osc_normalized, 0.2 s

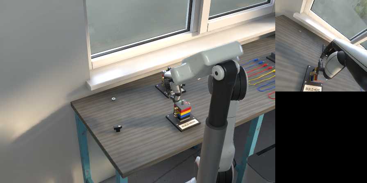R 563 -173 122, 5 -1 -100, 98 -19 5, 4, tips 25 48 154, 26 82 157, 9 64 89, -14 60 79, -31 60 72. Base. Camera -514 642 1128, 70 -41 -59, -50 -86 0

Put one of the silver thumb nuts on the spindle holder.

[-0.111, -0.104, 0.051, 0.005, -0.002, -0.247, 1.00, 0.000, 0.000, 0.000, 0.000, 0.000, 0.000, 0.000, 0.000, 0.000, 0.000, 0.000, 0.000, 0.000, 0.000, 0.000, 0.000, 0.000, 0.000]
